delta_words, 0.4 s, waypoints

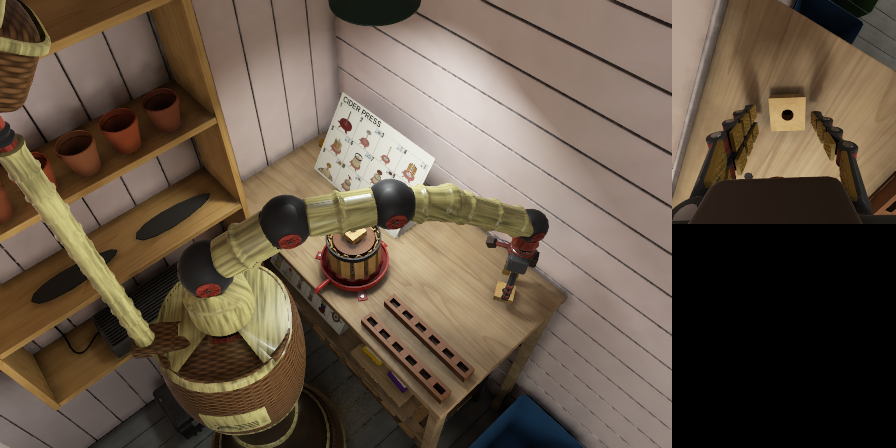R 431 1387 833, -1 100 0, -36 0 -93, 74. Base. Camera 1442, -4 79 61, 100 5 0

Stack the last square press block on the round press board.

R left 3 down 32 near 5 tipaway 0 close 40 B500500500
